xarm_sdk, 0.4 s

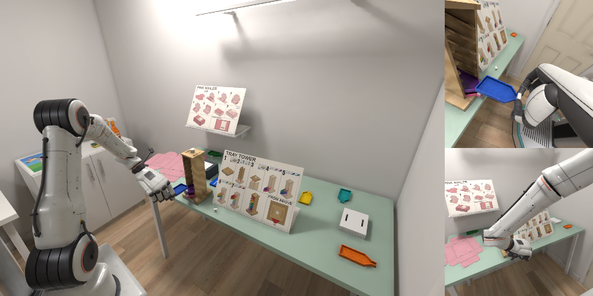R 491 240 912, 23 -1 -97, 8 -100 3, 3, tips 25 49 154, 26 83 156, 9 64 89, -14 61 80, -31 59 73. Base. Camera 69 -540 1561, 66 62 -42, 66 -75 -5
arm.set_servo_cartesian([491.4, 240.4, 911.9, 178.4, -13.1, 4.8])
arm.set_gripper_position(17)
arm.move_thumb(25.1, 49.3, 154.0)
arm.move_index(26.4, 82.7, 156.5)
arm.move_middle(8.7, 63.9, 89.4)
arm.move_ring(-14.3, 60.7, 79.6)
arm.move_little(-31.1, 59.1, 72.5)
base.move(0.0, 0.0, 0.0)

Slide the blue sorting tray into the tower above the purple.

arm.set_servo_cartesian([504.1, 247.3, 903.0, 179.5, -13.1, 2.7])
arm.set_gripper_position(0)
arm.move_thumb(26.7, 62.4, 147.9)
arm.move_index(28.2, 69.4, 149.6)
arm.move_middle(8.8, 63.3, 89.7)
arm.move_ring(-14.6, 60.8, 79.4)
arm.move_little(-30.3, 58.9, 73.2)
base.move(0.2, 0.1, 0.0)
